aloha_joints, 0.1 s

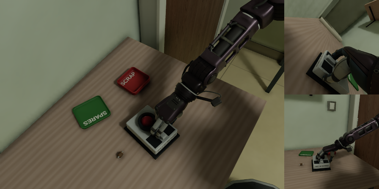R joints 102 53 -130 111 87 -6 -8, 491 -104 44, 21 21 -95, 46 84 29, 53, tips 11 6 105, 19 72 105, 5 72 105, -9 36 47, -18 35 43. Torso joints 588. Base. Camera 430 203 664, 21 -54 -82, -95 -31 -4
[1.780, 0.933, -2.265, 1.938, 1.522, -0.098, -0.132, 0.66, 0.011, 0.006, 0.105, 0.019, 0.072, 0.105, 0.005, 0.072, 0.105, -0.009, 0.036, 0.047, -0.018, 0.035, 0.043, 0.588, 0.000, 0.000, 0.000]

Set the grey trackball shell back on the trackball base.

[1.739, 0.943, -2.224, 1.932, 1.487, -0.113, -0.119, 0.48, 0.012, 0.033, 0.101, 0.019, 0.060, 0.105, 0.005, 0.058, 0.102, -0.009, 0.036, 0.047, -0.018, 0.035, 0.043, 0.588, 0.000, 0.000, 0.000]
